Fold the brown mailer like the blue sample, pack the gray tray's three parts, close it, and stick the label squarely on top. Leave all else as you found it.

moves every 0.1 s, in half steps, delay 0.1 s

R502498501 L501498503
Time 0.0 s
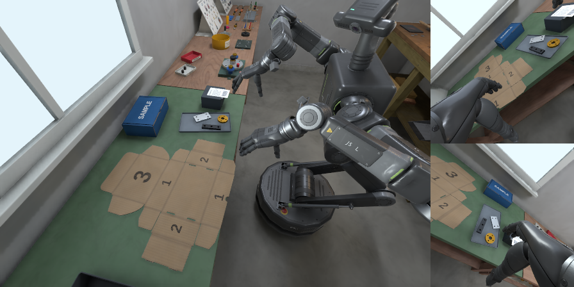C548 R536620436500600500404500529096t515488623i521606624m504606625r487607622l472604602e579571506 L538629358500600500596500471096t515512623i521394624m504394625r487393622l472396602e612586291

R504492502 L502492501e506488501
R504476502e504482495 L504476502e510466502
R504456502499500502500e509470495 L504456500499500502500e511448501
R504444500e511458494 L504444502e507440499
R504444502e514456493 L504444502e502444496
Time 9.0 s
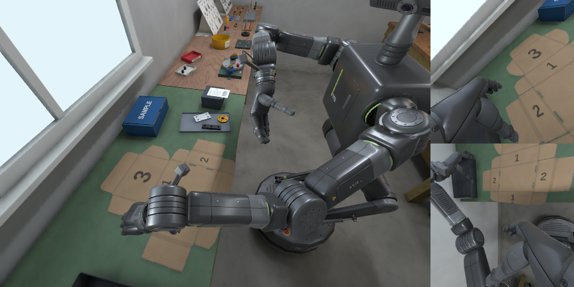C548 R542589351539500408465593485096t515488623i521606624m504606625r487607622l472604602e554580473 L456634300507600498595493470096t515512623i521394624m504394625r487393622l472396602e548609302

R433406495424550388500e505578518
R402416520424552378500e509580516
R373440547423552372500e513584516
R353470574424552370500
R341512597425552366500
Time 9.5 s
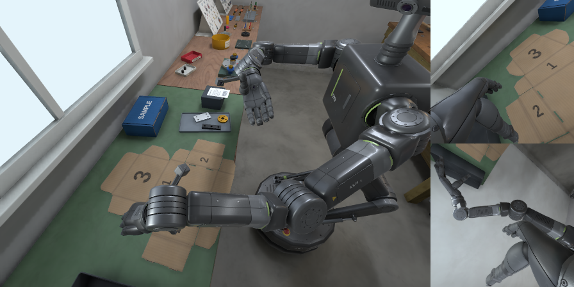C548 R512570358459440431536559427096t515488623i521606624m504606625r487607622l472604602e556599478 L456634300507600498595493470096t515512623i521394624m504394625r487393622l472396602e548609302

R339556615424552363500
R349602629422552362500
R370646636421554364500
R399682637425556366500
R435706630428558371500
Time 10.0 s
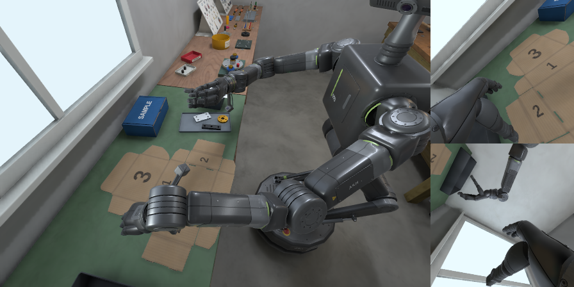C548 R476595388401499486514470406096t515488623i521606624m504606625r487607622l472604602e562615481 L456634300507600498595493470096t515512623i521394624m504394625r487393622l472396602e548609302

R470704601434556377500
R490648532441548394500
R493564471454538418500e467494431
R496514463466536436500e455466435
R505502493475536441500e464462456
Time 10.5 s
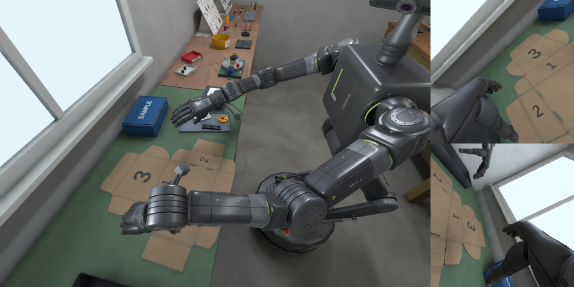C548 R470633399437577501438450439096t515488623i521606624m504606625r487607622l472604602e565626475 L456634300507600498595493470096t515512623i521394624m504394625r487393622l472396602e548609302

R516506516478536444500e476470471
R524504519480534448500e479472478
R529504515484532453500e480472479
R532500510488526458500e484474481
R534496507492522463500e486476481
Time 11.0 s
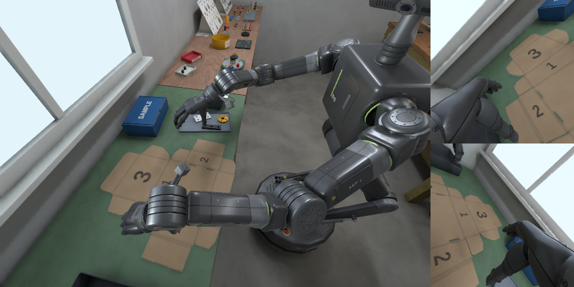C548 R476636402478598498407479470096t515488623i521606624m504606625r487607622l472604602e559618468 L456634300507600498595493470096t515512623i521394624m504394625r487393622l472396602e548609302

R534496504494520467500e488480482
R529494503496516471500e490482483
R527494504497514476500e492486487
R521492502498510482500e494488491
R516496501498506489500
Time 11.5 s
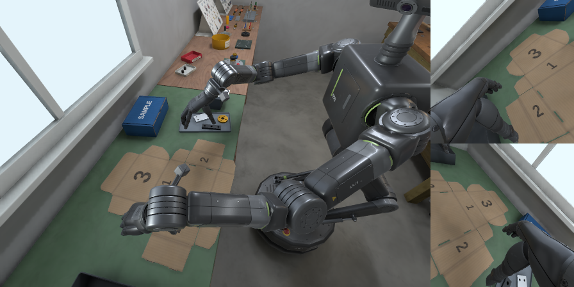C548 R485635402505600495401504486096t515488623i521606624m504606625r487607622l472604602e556613464 L456634300507600498595493470096t515512623i521394624m504394625r487393622l472396602e548609302

R511496502499504494500
R505496503499502497500
hold
hold
hold
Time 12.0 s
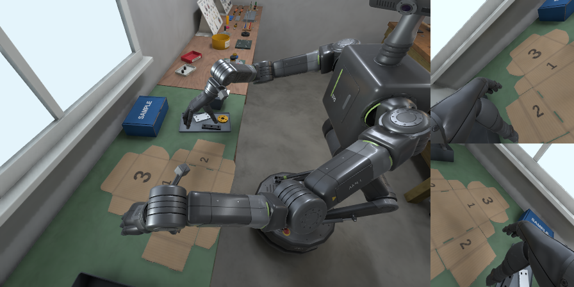C548 R486635402508600494401507487096t515488623i521606624m504606625r487607622l472604602e556613464 L456634300507600498595493470096t515512623i521394624m504394625r487393622l472396602e548609302

hold
hold
R505496503
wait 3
R499502502 L502502501
R496510499 L497510501
R493536500 L494536501
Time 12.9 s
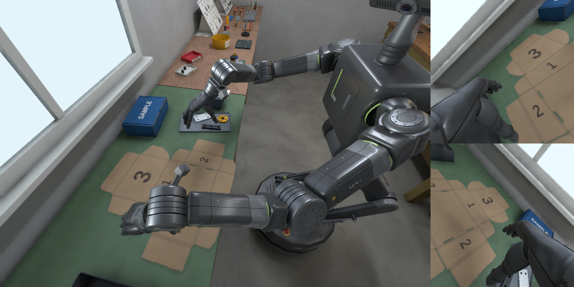C548 R486635402508600494401507487096t515488623i521606624m504606625r487607622l472604602e556613464 L456635300507600498595493470096t515512623i521394624m504394625r487393622l472396602e548609302

R493560503 L493560503
R494580505 L495580504
R494582505 L495582504
R497584505 L498580503
R501576503 L502574504
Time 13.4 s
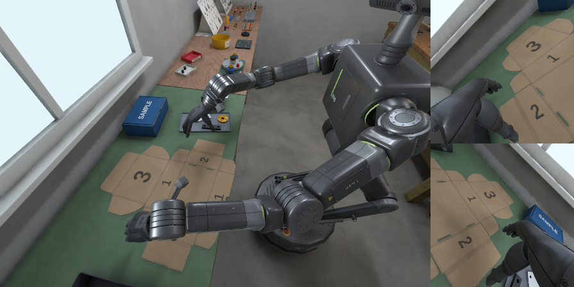C548 R484650403508599494401507487096t515488623i521606624m504606625r487607622l472604602e559620463 L454650300507600498595493470096t515512623i521394624m504394625r487393622l472396602e548614304

R502552501 L503548502
hold
hold
L503496502
hold
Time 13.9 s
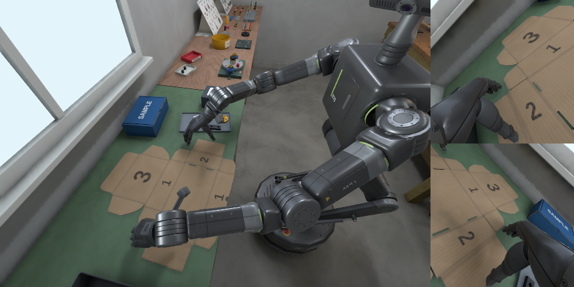C548 R483661403508600494401507487096t515488623i521606624m504606625r487607622l472604602e561625463 L454661300507600498595493470096t515512623i521394624m504394625r487393622l472396602e549617305

hold
R503510502 L503508502
R504522501 L506520502500498500500
R504530501 L506528502
R504526501 L504526501
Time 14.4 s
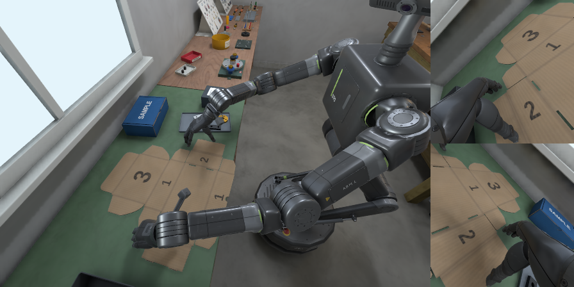C548 R483664403508600494401507487096t515488623i521606624m504606625r487607622l472604602e561626463 L454664300507600498595493471096t515512623i521394624m504394625r487393622l472396602e549618306

R504516501 L504516501
hold
hold
hold
R508504496 L515500503
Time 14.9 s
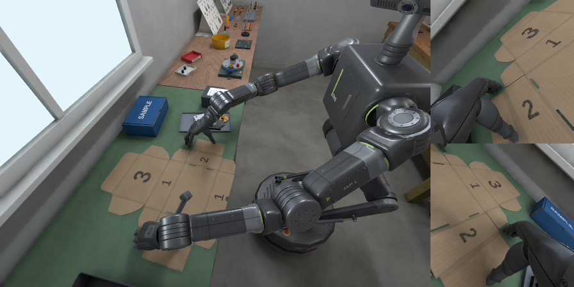C548 R484667403507600494401506487096t515488623i521606624m504607625r487607622l472604602e562627462 L454666300506600498596494471096t515512623i521394624m504394625r487393622l472396602e550619306

R517502490e499498502 L531498504
R533500484499498497500 L551498496499498497500
R546498483 L570498487499496497500
R557500484499498497500m501497501 L584498480499494497500
R566500482499496497500m501497501 L590498479499494497500m500503501
